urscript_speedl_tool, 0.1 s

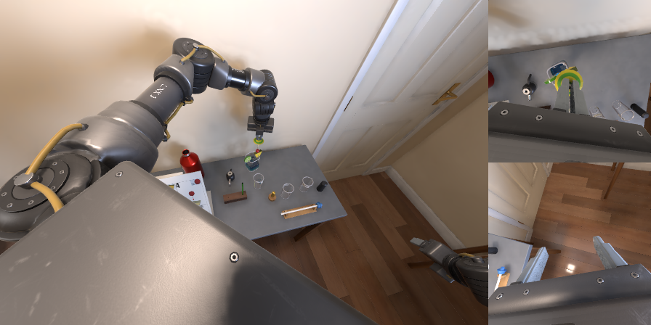R 590 584 64, 42 84 34, 63 0 -77, 81. L 73 576 564, 2 99 17, 99 1 -13, 5. Base. Head 32 54. Camera 811, 0 81 58, 100 0 0

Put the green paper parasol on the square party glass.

speedl(in_tool([0.000, 0.000, 0.000, 0.00, 0.00, 0.00]), a=5) # right
rq_move(67) # right
speedl(in_tool([0.002, 0.000, 0.008, 0.00, 0.00, 0.00]), a=5) # left
rq_move(242) # left
set_base([0.000, 0.000, 0.00])
set_head([0.00, 0.00])
